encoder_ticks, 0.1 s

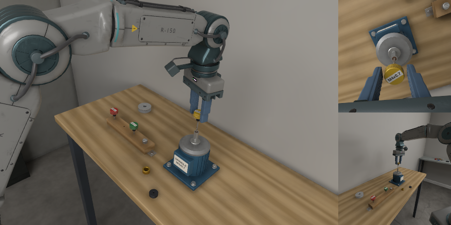R joints 66 24 1 74 -1 80 5, 287 -498 1072, 1 -2 -100, 94 33 0, 38. Torso joints 430. Base. Camera -243 -315 1437, 82 -16 -55, -15 -99 5
2801,2324,2061,2895,2041,2958,2110,38,430,0,0,2048

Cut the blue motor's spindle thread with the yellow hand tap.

2858,2324,2144,2895,2009,2959,1792,38,429,0,0,2048
